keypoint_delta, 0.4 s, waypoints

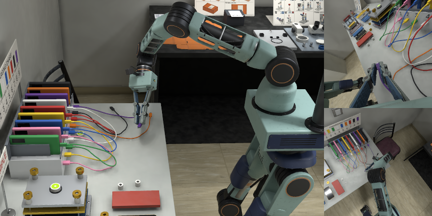R -50 936 1415, -4 66 -75, -91 28 30, 12. Base. Camera 1041, 2 53 85, 100 -4 0

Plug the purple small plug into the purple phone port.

R477481526447493499480494503
